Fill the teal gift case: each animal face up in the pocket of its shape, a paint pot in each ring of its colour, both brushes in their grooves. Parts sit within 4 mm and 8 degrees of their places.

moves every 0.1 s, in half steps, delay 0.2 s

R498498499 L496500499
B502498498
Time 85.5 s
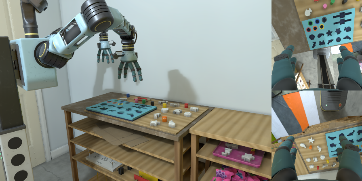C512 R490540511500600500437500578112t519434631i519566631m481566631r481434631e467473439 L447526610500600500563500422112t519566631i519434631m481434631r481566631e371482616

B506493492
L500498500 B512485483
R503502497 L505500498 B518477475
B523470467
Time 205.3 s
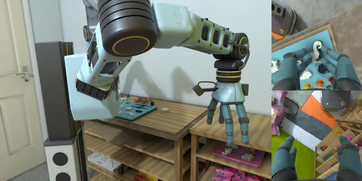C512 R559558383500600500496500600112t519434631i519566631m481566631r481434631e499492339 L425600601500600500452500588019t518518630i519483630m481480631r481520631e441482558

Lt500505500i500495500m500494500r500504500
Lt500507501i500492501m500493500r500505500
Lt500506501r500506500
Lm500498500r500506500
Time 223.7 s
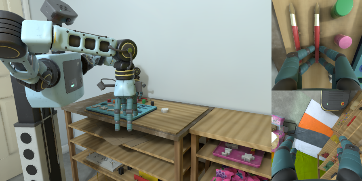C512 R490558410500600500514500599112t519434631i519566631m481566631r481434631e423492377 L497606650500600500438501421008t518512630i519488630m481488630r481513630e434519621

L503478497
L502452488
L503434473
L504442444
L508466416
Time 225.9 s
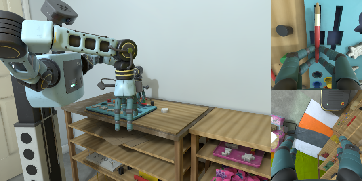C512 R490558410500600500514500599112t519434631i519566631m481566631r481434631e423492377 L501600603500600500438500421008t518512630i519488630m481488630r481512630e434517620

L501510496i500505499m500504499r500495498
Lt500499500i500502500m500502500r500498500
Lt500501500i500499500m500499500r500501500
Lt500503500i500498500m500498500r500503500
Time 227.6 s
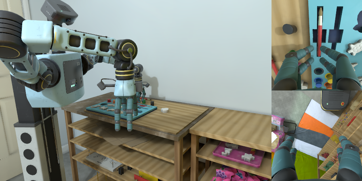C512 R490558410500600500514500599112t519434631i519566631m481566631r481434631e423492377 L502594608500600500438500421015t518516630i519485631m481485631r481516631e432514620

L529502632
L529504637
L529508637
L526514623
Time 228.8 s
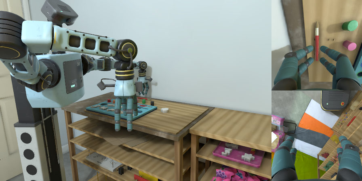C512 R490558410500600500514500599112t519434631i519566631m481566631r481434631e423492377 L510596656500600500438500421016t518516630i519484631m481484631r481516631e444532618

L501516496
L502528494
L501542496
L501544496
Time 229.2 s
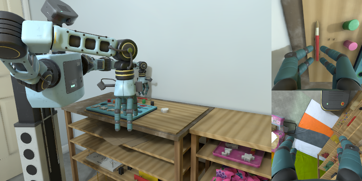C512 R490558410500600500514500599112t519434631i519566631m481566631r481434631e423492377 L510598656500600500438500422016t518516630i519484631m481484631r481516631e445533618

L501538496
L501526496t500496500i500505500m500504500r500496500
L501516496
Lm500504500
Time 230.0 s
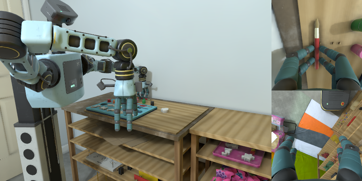C512 R490558410500600500514500599112t519434631i519566631m481566631r481434631e423492377 L510606656501600500438500422011t518513631i519486631m481487631r481513631e446536617

Li500507498
L501502496
L501494496
L500478494
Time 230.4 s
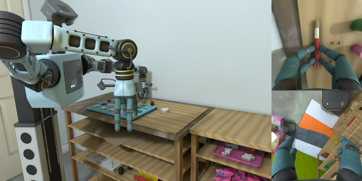C512 R490558410500600500514500599112t519434631i519566631m481566631r481434631e423492377 L510606656500600500438500422008t518512630i519488630m481488630r481512630e446536617

L499452485
L497434472t500497500i500505498m500505498
L491442440i500503499r500497499
L485464408500500500500t500502502i500495502m500495502r500504502
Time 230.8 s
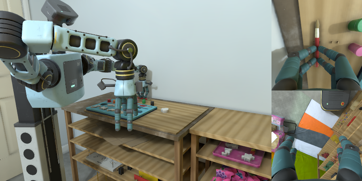C512 R490558411500600500514500599112t519434631i519566631m481566631r481434631e423492377 L510600654500600500438500422000t518510629i519494629m481493629r481508629e443531618

L478486378i500494503
L474498360
L476502367m500498501
L484504412e483476500
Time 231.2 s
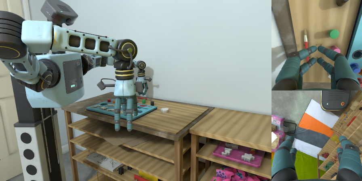C512 R490558410500600500514500599112t519434631i519566631m481566631r481434631e423492377 L507593638501600502438502422004t518511631i519490630m481490630r481510630e435518620

hold
hold
hold
hold
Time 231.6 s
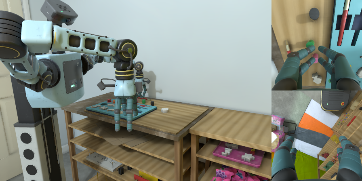C512 R490558410500600500514500599112t519434631i519566631m481566631r481434631e423492377 L504594624500600501438501422006t518511631i519489631m481488631r481511631e433515620

hold
L503498503t500505500i500495500m500495500r500505500
L506498515
L511496542
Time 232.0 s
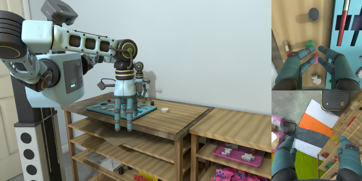C512 R490558410500600500514500599112t519434631i519566631m481566631r481434631e423492377 L504594624500600500438500422007t518511631i519488631m481488631r481511631e433515620

L518496570
L523498599
L525504612
L522512607
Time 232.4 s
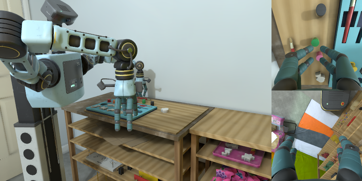C512 R490558410500600500514500599112t519434631i519566631m481566631r481434631e423492377 L506593633500600500438500422016t518516631i519484631m481484631r481516631e435519620

L519520591
L513520560
L508514532
R501504496
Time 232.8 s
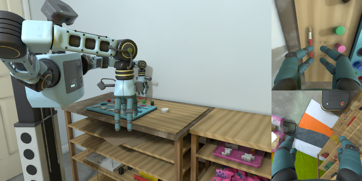C512 R490558410500600500514500599112t519434631i519566631m481566631r481434631e423492377 L510595652500600499438499422016t518516631i519484631m481484631r481516631e443530619

hold
hold
hold
hold
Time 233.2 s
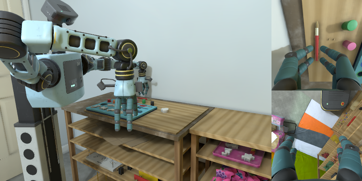C512 R490558410500600500514500599112t519434631i519566631m481566631r481434631e423492377 L510596655500600500438500422016t518516631i519484631m481484631r481516631e444531618

L503516497
L501530496
L501544496
L501546496
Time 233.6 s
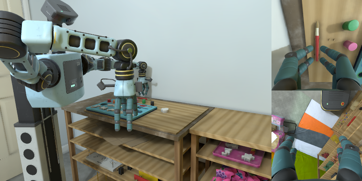C512 R490558410500600500514500599112t519434631i519566631m481566631r481434631e423492377 L510598655500600500438500422016t518516631i519484631m481484631r481516631e444532618

L501538498
L501528496t500496500i500505500m500505500r500496500
L501516496t500498499i500505498m500505498r500496498
L501510496t500496500i500504500m500504500r500496500
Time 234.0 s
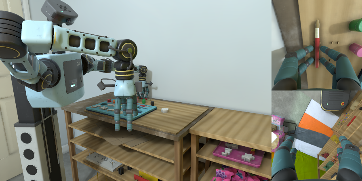C512 R490558410500600500514500599112t519434631i519566631m481566631r481434631e423492377 L510605655500600500438500422015t518515631i519484631m481484631r481516631e446535617

Lt500498499i500505498m500504499r500496499
Lt500495499i500509497m500507498r500493498
hold
Lm500508497r500493498
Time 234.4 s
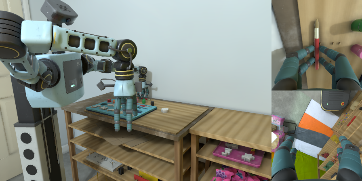C512 R490558410500600500514500599112t519434631i519566631m481566631r481434631e423492377 L510606655500600500438501422008t518512630i519488630m481488631r481513630e446536617

hold
L501502496
L501494496
L500478494
L498452487
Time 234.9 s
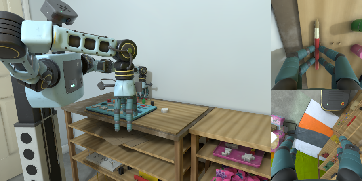C512 R490558410500600500514500599112t519434631i519566631m481566631r481434631e423492377 L510605655500600500438500422007t518512630i519489630m481489630r481512631e446535617

L495434473t500496499i500505499r500494498
L491442440t500502502i500495503m500495503r500504502
L486464406r500504502
L479486376t500503501i500495502
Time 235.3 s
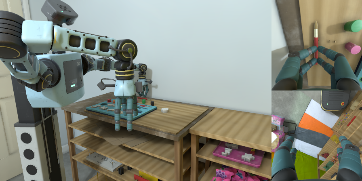C512 R490558410500600500514500599112t519434631i519566631m481566631r481434631e423492377 L509595651501600501438501422000t518509630i519493629m481493629r481508629e441528619

L476498361m500498501
L474504360
L482504403
hold
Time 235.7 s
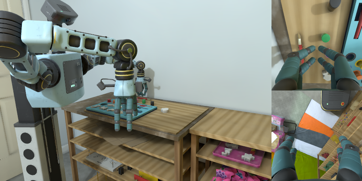C512 R490558410500600500514500599112t519434631i519566631m481566631r481434631e423492377 L506593628501600502438502422007t518512631i519489631m481489631r481511631e434515620

hold
hold
L503502497
hold
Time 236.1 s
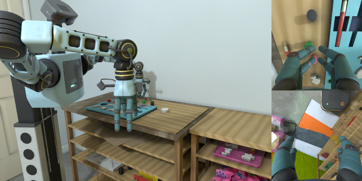C512 R490558410500600500514500599112t519434631i519566631m481566631r481434631e423492377 L504594622500600500438501422007t518512631i519489631m481489631r481511631e433514620

L503500499t500505500i500495500m500495500r500505500
L504500508
L509498524
L514496551
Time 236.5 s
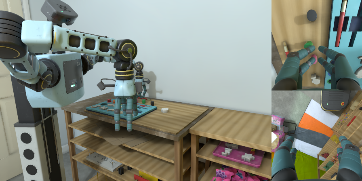C512 R490558410500600500514500599112t519434631i519566631m481566631r481434631e423492377 L504593623500600500438500422011t518514631i519487631m481487631r481513631e433514620

L521496581
L525500606
L526506617
L522516609503498499500
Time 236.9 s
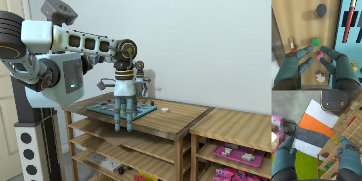C512 R490558410500600500514500599112t519434631i519566631m481566631r481434631e423492377 L507592637500600499438500422017t518517631i519484631m481484631r481516631e436519620

L517522586
L511520554
L506512525504500501500
L504506508
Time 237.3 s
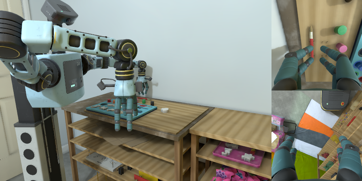C512 R490558410500600500514500599112t519434631i519566631m481566631r481434631e423492377 L510595653501600499438500421017t518517631i519484631m481484631r481516631e443531619

L502502501502500501500
hold
hold
L501516496
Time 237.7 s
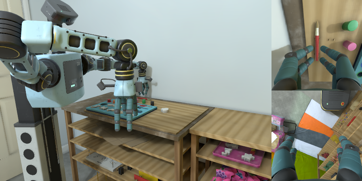C512 R490558410500600500514500599112t519434631i519566631m481566631r481434631e423492377 L510596655500600500438500421017t518517631i519484631m481484631r481516631e444532618

L501530496
L501544496
L501546496
L499538496
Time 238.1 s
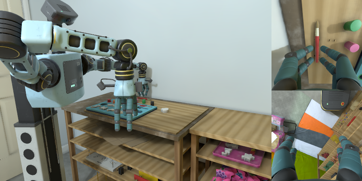C512 R490558410500600500514500599112t519434631i519566631m481566631r481434631e423492377 L510600655500600500438500421017t518517631i519484631m481484631r481516631e445534618

L499528496t500495500i500505500m500505500r500496500
L501516498
Lt500499499i500502499m500502499r500498499
L501506496t500496498i500507497m500508497r500493497
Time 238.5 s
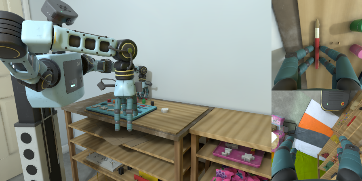C512 R490558410500600500514500599112t519434631i519566631m481566631r481434631e423492377 L510605655500600500438500421011t518513631i519486631m481486631r481514631e445536617

Lt500495498i500509497m500510496r500491497
hold
Li500507498
hold
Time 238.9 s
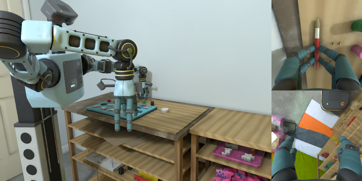C512 R490558410500600500514500599112t519434631i519566631m481566631r481434631e423492377 L510606655501600500438501421007t518512630i519488631m481488630r481512630e445536617

L501502496
L501494496
L500478494
L499452485
L497434472i500505498r500494498
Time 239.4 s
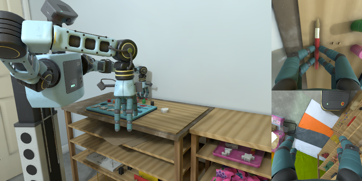C512 R490558410500600500514500599112t519434631i519566631m481566631r481434631e423492377 L510603655500600500438501421001t518509629i519493629m481493629r481508629e445535617

L491442440t500503502i500495502m500495502r500504502
L485464408
L478486378
L476498361
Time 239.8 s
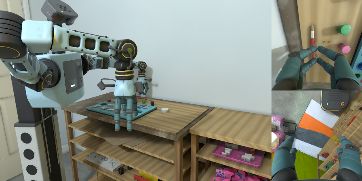C512 R490558410500600500514500599112t519434631i519566631m481566631r481434631e423492377 L509594646501600501438502421003t518511631i519491630m481491630r481509630e439524620

L472502353m500499501
L473504351
L473504349497498503500
L475504352e489492501
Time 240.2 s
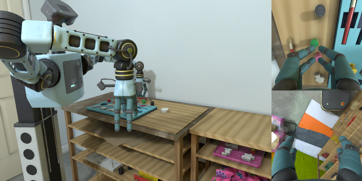C512 R490558410500600500514500599112t519434631i519566631m481566631r481434631e423492377 L504593621501600502438502421007t518512631i519489631m481489631r481511631e433512620

L477508363
L482512380
L487524413
L495532446
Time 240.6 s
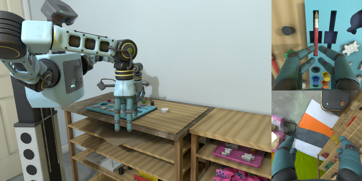C512 R490558410500600500514500599112t519434631i519566631m481566631r481434631e423492377 L500594597500600501439501421007t518512631i519489631m481489631r481511631e434514620

L499532472
L502522488498500499500
L504512495
hold
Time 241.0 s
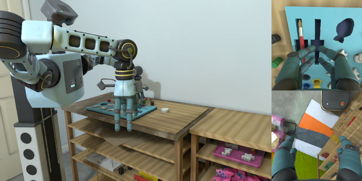C512 R490558410500600500514500599112t519434631i519566631m481566631r481434631e423492377 L499599590500600500439500421007t518512631i519489631m481489631r481511631e436518620

hold
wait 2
L503494497
L504484501t500505500i500495500m500495500r500505500
L507470517
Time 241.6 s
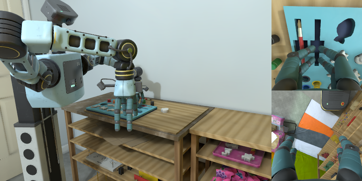C512 R490558410500600500514500599112t519434631i519566631m481566631r481434631e423492377 L499599590500600500439500421007t518512631i519489631m481489631r481511631e436518620

L510464537r500505500
L518472572
L523486601
L527496624
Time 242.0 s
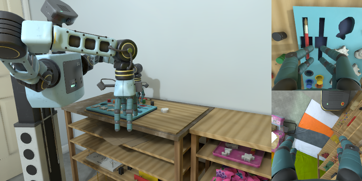C512 R490558410500600500514500599112t519434631i519566631m481566631r481434631e423492377 L500593600500600500439500421016t518517631i519484631m481484631r481516631e434513620

L529500632
L530502635502502501500
L528502634
L528506634
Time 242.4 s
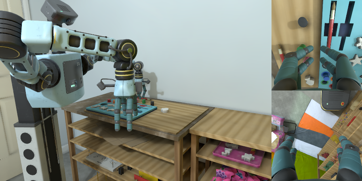C512 R490558410500600500514500599112t519434631i519566631m481566631r481434631e423492377 L504592621500600499439499421016t518517631i519484631m481484631r481517631e433513620

L529508632
L527516619
L521522598
L514522564
